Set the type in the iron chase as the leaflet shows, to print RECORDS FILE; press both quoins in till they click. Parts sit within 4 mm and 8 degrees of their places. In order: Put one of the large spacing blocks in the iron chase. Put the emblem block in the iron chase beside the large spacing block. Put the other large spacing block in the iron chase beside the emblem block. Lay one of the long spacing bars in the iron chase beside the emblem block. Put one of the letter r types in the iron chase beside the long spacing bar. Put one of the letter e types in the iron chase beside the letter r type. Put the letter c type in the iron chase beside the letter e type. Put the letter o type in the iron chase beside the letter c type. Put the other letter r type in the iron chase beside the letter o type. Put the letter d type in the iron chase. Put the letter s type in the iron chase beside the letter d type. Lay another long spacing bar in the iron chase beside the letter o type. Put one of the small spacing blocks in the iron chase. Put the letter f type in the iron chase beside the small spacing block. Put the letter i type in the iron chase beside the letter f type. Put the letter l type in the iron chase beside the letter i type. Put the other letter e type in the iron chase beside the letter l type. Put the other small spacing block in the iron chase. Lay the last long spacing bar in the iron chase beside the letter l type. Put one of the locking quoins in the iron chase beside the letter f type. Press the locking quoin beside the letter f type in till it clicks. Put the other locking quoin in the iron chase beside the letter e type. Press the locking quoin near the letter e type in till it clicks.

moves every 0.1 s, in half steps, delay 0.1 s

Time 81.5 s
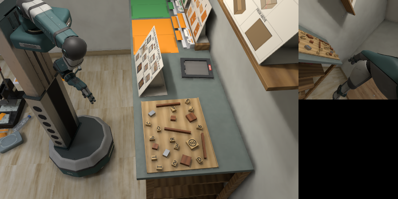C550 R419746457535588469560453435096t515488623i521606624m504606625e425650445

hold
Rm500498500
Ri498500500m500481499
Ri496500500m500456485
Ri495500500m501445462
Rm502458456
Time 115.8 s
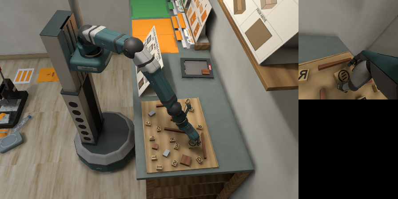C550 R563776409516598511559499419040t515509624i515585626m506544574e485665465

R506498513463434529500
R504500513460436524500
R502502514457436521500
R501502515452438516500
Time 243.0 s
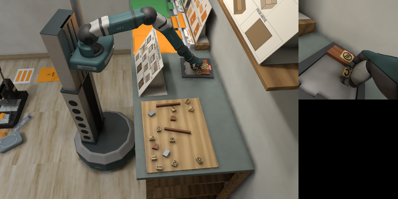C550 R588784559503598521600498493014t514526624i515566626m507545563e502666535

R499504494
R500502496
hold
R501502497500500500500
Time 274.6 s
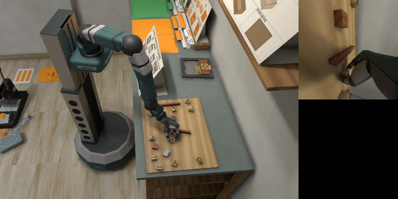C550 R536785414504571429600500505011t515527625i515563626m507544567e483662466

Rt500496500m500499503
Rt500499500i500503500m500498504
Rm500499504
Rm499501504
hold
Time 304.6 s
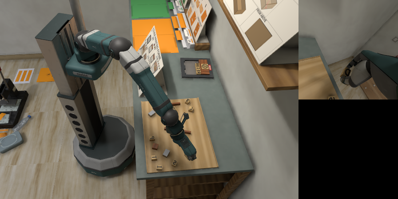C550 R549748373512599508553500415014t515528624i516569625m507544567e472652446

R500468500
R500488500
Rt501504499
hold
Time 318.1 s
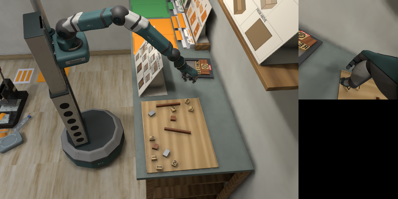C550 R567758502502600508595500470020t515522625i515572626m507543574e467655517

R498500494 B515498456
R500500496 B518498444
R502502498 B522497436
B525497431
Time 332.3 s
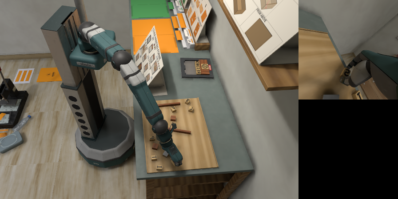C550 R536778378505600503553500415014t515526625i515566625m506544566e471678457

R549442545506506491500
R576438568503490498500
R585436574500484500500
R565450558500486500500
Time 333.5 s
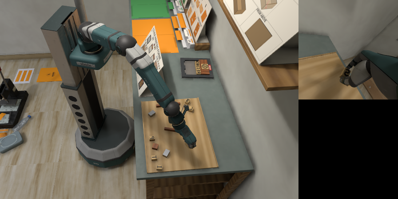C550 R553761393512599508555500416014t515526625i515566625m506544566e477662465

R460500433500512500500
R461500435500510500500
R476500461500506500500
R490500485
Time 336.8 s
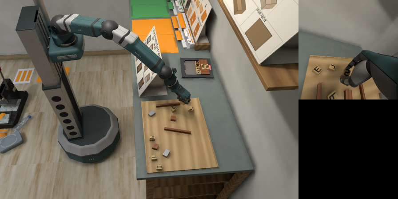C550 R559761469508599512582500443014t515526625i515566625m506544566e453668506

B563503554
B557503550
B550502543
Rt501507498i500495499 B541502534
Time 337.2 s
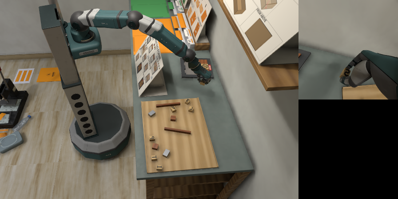C550 R592762508506599513590500456014t515526625i515566625m506544566e483668528

R496498498 B530501525
R496498498 B517501514
R496496496
hold
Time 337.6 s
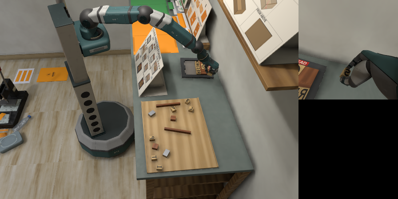C550 R605762525505599513593500462014t515526624i515567625m506544566e497668541

hold
hold
R490512549500492500500
R474520596498484500500t501509498i502491498m500501499
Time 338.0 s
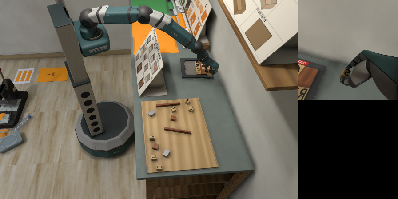C550 R604762525505599513593500462014t515526624i515567625m506544566e497668541

R470524617498482500500t501510498i502490498m500501498
R469526619500482500500
R472526617500480500500m500501498
R472526617498480502500
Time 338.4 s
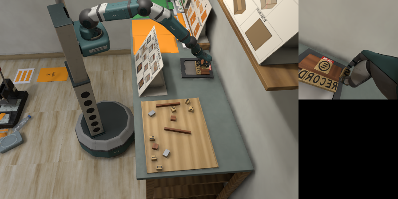C550 R597767550504599512597499476014t516527624i515567626m506545564e497662550

R471526619498480502500
R472526617500480500500
R475530604500482500500
R480534582500486500500
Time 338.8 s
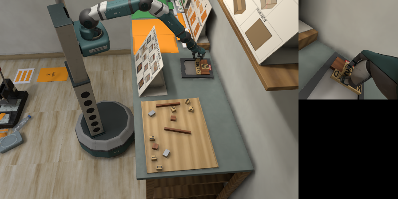C550 R591773574502599512600499490014t516527624i515567626m506545563e497661562

R488524547500492500500
R496508520
hold
hold
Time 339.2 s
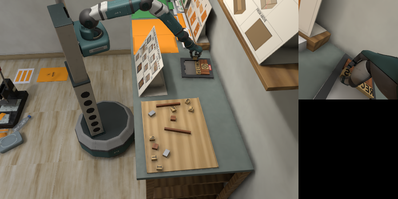C550 R589777582501599512600499496014t516527624i515567626m506545563e497663567

hold
R498518500500498498500
R496532500498498496500
R499526496
R501510494
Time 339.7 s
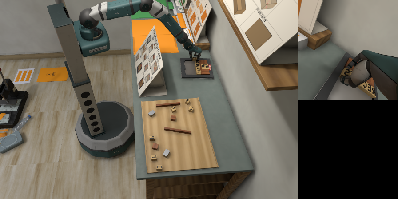C550 R589780582502599511600498496014t516527624i515567626m506545563e498666567

R499502494
R498502498
R500506500
R500512500
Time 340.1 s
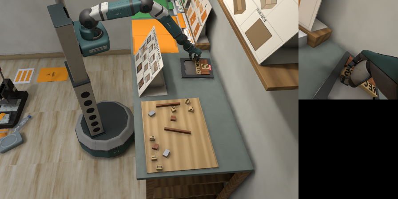C550 R589782581503599511600497496014t516527624i515567626m506545563e498667567

R500514500
R500512500
R500508500
hold
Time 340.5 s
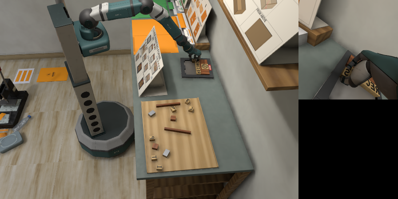C550 R589784581503599511600498496014t516527624i515567626m506545563e498669567

hold
Rt500505499i500495499
Rt499500500i500499500
Rt500498500i500502500
Rt500496500i500504500
hold
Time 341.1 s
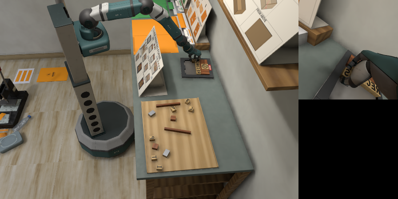C550 R589785581503599511600497496017t515525624i515568626m506545563e498669567

Ri500503500m500500501
Rm500499505
Rm500498507
Rm500499505
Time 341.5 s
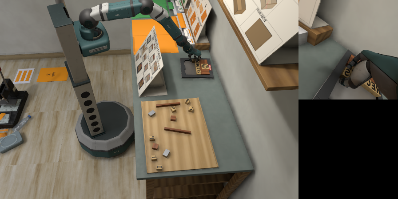C550 R589785581503599511600498496021t515522624i515571626m506545566e498669567

hold
hold
R498498500
R498494500
R500484500500500502500m500500502
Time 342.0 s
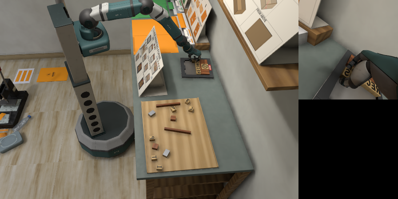C550 R589785581503599511600497496021t515522624i515572626m506544570e498669567

R500478500500500504500
R500474500500500504500m500499503
R494478499499500506500i500499500m500500502
R482486500499500508500m500500502
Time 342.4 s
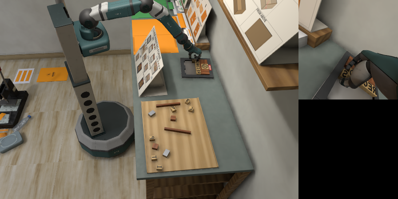C550 R588780581501599511600499496021t515522624i515572626m506544572e498666567

R466492502499500508500
R443498501501500508500m500500501
R441504501501500508500
R460510501
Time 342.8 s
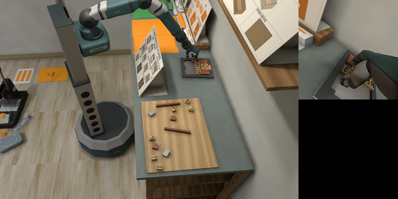C550 R581779581496599511600505496020t515522624i515571626m506543574e496659567

R482518502
R494524501
R504520500
R512510499500500500500
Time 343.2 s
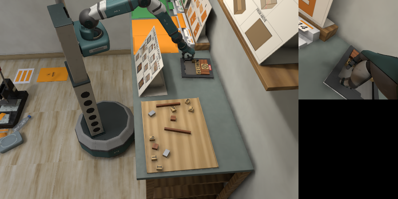C550 R575782582493599511600507496020t515522624i515571626m506543574e496659567

R518502498
R520500498
R520500498
R522498499
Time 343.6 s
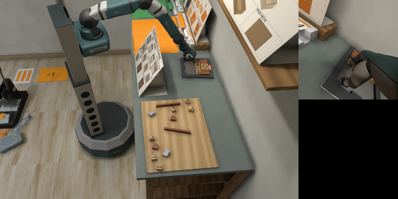C550 R578783581493599510600507496020t515522624i515571626m506543574e497662567

R516498498
R506500499
hold
Ri499503500
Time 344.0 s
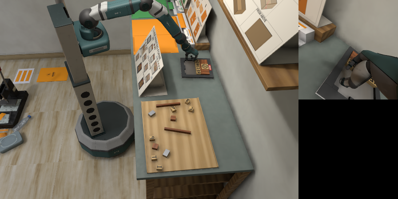C550 R582783581493599510600507496019t515522624i516569625m506543574e497664567

hold
R500498500i499504500
R498494500
R496482500
R498464500
R502450482498500496500i500499500
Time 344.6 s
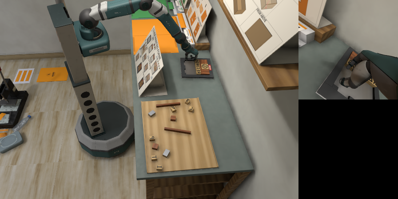C550 R581781581494599510600507496021t515522624i515573625m506543574e497662567

R504446450495500489500
R505456446493500489500
R503480472
R501496492498500498500
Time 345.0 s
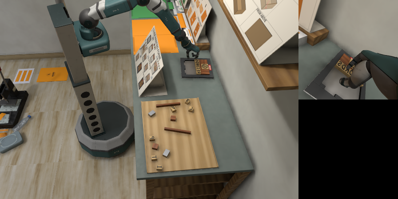C550 R582771574500600508600501496021t515522624i515572625m506543574e494653563

hold
R500500500500500500500
hold
hold
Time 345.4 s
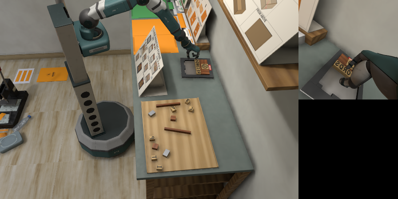C550 R582770573500600507600500496021t515522624i515572625m506543574e494653563

R500500500
R503494492
R519468460500506500500
R537438426500512500500
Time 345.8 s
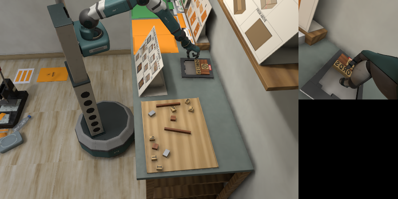C550 R583770572500600507600500496021t515522624i515572625m506543574e494653563

R544424407500516500500
R546422403500516500500
R546422403500516500500
R543428411500514500500
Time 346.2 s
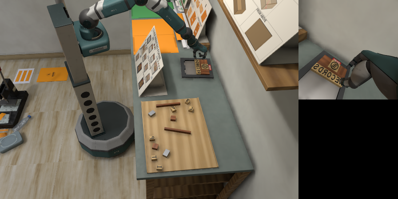C550 R591755555501600507599500486021t515522624i515572625m506543574e492649555

R525456443
R507484477
hold
hold
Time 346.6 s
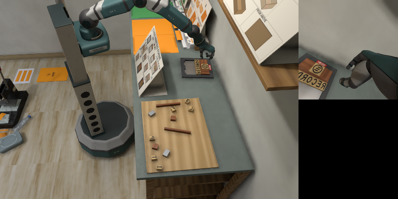C550 R597745542501600507598500479021t515522624i515572625m506543574e492649550

hold
hold
R500500500500500500500 B497500498
B489500490
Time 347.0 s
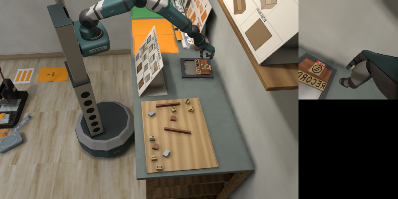C550 R597745542501600507598500479021t515522624i515572625m506543574e492649549

B477500480
B464501474
R496496498 B453501468
B446501460
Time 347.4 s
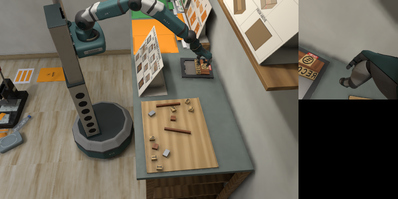C550 R588746524502600507596500472021t515522624i515572625m506543574e483649539

R498500498 B440501454
B436502449
B435502445
B438502447
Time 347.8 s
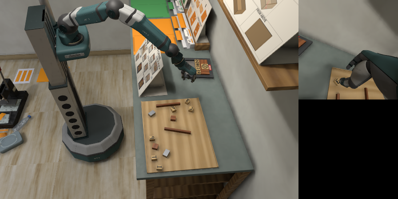C550 R557746488503600506591500458021t515522624i515572625m506543574e456649519

B443501450
B450501456
B458500462
B469500472
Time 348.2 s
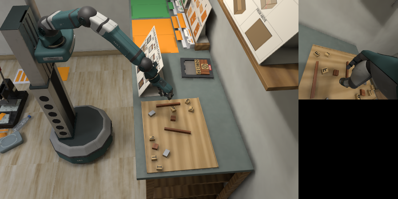C550 R522745457504600506584500445021t515522624i515572625m506543574e427649502

R502500501 B482499482
R506502505 B495499491
B508499492
B521499487
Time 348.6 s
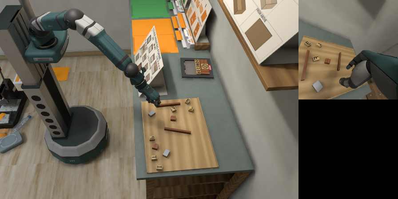C550 R509745447504600506581500441021t515522624i515572625m506543574e416649497

B533499479
R503504497 B543498473
B552498468
R501502497 B558497467
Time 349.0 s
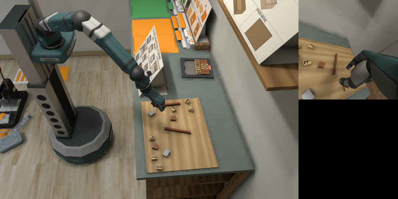C550 R516745437505600505577500436021t515522624i515572625m506543574e426649493

B563497465
B565497464
B564497465
B560498467
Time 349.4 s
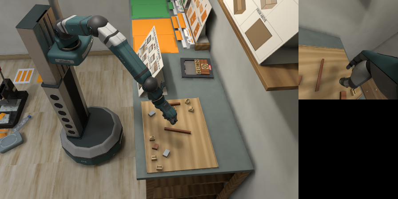C550 R531746417505600505570500428021t515522624i515572625m506543574e447649482

R497498499 B555498470
B547498474
B537499479
B526499487
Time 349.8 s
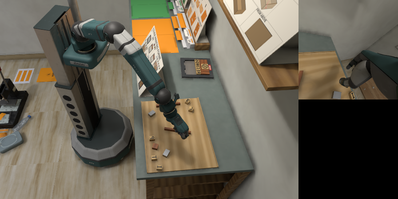C550 R542746397505600504562500422021t515522624i515572625m506543574e465649470

R498496504 B513499493
hold
hold
hold
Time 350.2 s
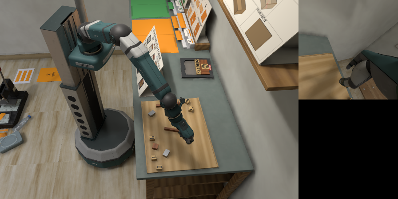C550 R547746392505600504561500421021t515522624i515572625m506543574e471649467

hold
hold
hold
hold
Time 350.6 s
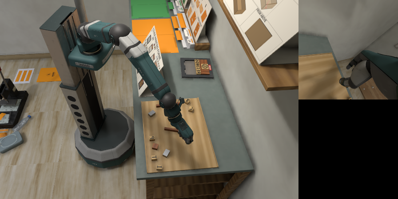C550 R546745392506600504561500420021t515522624i515572625m506543574e471649467

hold
hold
R497504507500498500500t500501500i500499500 B500500500
R491524540496490505500t500505500i500495500
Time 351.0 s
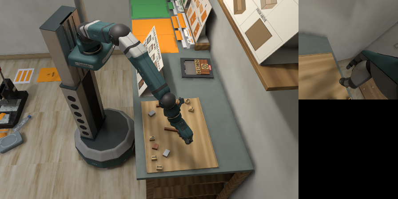C550 R546745392506600504560500420021t515522624i515572625m506543574e471649467

R484548573493480507500
R480558593491474508500t500505500i500494500
R480560596492474510500t500504500i500494500
R479560594492474510500t500504500i501494500
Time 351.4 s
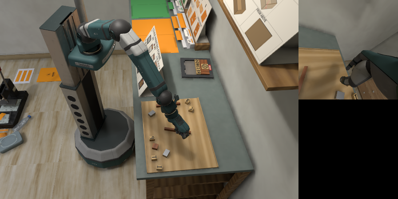C550 R542754405501600500570499429014t515527624i515567626m506543574e471644470

R479560594491472508500t500504500i501494500
R480560596490472507500t500504500i501494500
R480560593490474507500t499504500i500494500
R486560572493478507500t499504500i500494500
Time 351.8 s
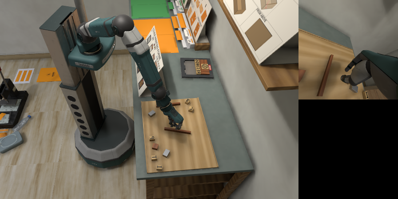C550 R537767425496600492583499444005t516531624i516560626m506543574e475643475

R492556549496486505500t500504500i501494500
R496534527498494501500t500505500i501494500
R499512510500498500500t500505500
Rt500505500
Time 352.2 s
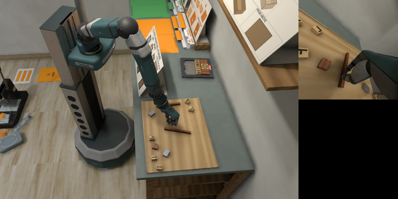C550 R535778436494599487589500454000t515536624i517553626m506543574e479647477

Rt500505500
Rt500503499i500498499
Rt500504498i500497499m500500498
Rt500503499i500499500
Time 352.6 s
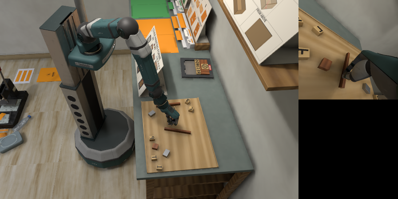C550 R535778436494599488589500454000t515539625i517550625m506543574e479647477

Rm500500499
Rt501507499i501497499
R500502500m500500498
R500510500m500500497
